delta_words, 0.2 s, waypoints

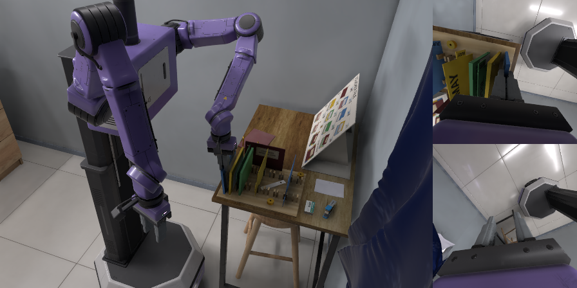R -155 790 644, 0 100 0, -76 0 64, 40. L 42 874 1013, 11 99 -4, -94 11 33, 7. Base. Camera 992, 1 61 80, 100 -1 0

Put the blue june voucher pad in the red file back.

R right 0 L left 2 up 49 away 5 tipaway 0 close 7 B500500501
